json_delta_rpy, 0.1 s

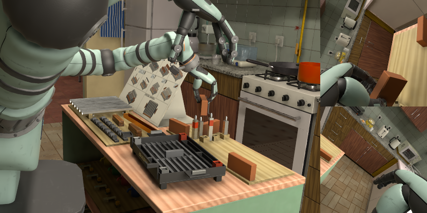R 369 -236 1252, 0 0 -100, 100 0 0, 81, tips 13 -10 103, 18 89 104, 3 90 105. L 572 238 1048, 7 22 -97, -95 32 0, 14, tips 13 -25 105, 18 -51 105, 4 -51 106. Base. Camera 138 -845 1340, 25 93 -27, 97 -25 4

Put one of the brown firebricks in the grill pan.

{"left": {"position": {"x": -5.9, "y": -22.7, "z": 2.9}, "rotation": {"roll": 0.0, "pitch": -0.4, "yaw": 3.5}, "grip": 0.00}}
